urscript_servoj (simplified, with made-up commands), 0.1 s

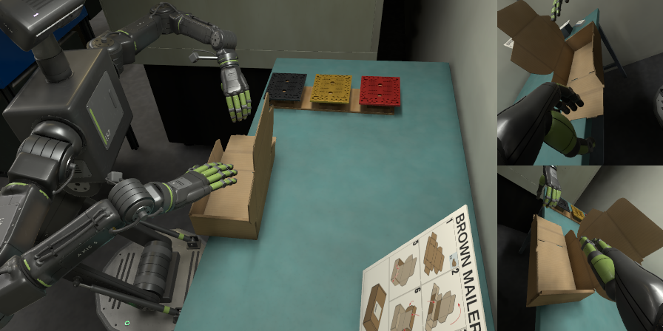R joints -25 84 33 132 104 -50 -16, 361 -240 991, 15 19 -97, 59 77 24, 30, tips 56 104 74, 27 143 96, 4 153 102, -18 145 97, -40 123 85. L joints 74 72 -78 116 113 -53 -42, 396 196 920, 3 -14 -99, -24 96 -14, 57, tips 15 -10 124, 22 -82 126, 4 -83 126, -13 -84 122, -27 -85 109. Torso joints 374. Base. Camera 579 -836 1690, -11 71 -69, 99 5 -11
right: servoj([-0.4300, 1.4712, 0.5751, 2.3119, 1.8193, -0.8676, -0.2795])
right: rq_move(176)
right: set_thumb([0.056, 0.104, 0.074])
right: set_index([0.027, 0.143, 0.096])
right: set_middle([0.004, 0.153, 0.102])
right: set_ring([-0.018, 0.145, 0.097])
right: set_little([-0.040, 0.123, 0.085])
left: servoj([1.2935, 1.2571, -1.3614, 2.0285, 1.9676, -0.9171, -0.7326])
left: rq_move(103)
left: set_thumb([0.015, -0.010, 0.124])
left: set_index([0.022, -0.082, 0.126])
left: set_middle([0.004, -0.083, 0.126])
left: set_ring([-0.013, -0.084, 0.122])
left: set_little([-0.027, -0.085, 0.109])
set_torso([0.374])
set_base([0.000, 0.000, 0.0000])

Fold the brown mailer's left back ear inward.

right: rq_move(159)
right: set_thumb([0.075, 0.085, 0.086])
right: set_index([0.025, 0.134, 0.107])
right: set_middle([0.004, 0.147, 0.109])
right: set_ring([-0.017, 0.143, 0.099])
left: rq_move(102)
left: set_thumb([0.015, -0.009, 0.124])
set_base([0.000, 0.000, 0.0001])
